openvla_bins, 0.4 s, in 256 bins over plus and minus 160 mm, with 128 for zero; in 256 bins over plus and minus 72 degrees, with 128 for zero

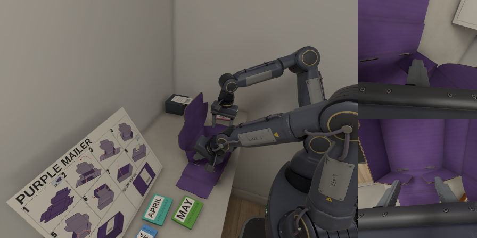R 204 37 953, -1 84 55, -89 -26 38, 67. L 72 154 810, -41 41 82, -80 -59 -10, 0. Base. Camera 628, 0 -84 -54

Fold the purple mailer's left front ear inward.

128 128 128 128 128 128 159 137 120 97 128 131 128 0 128 128 128
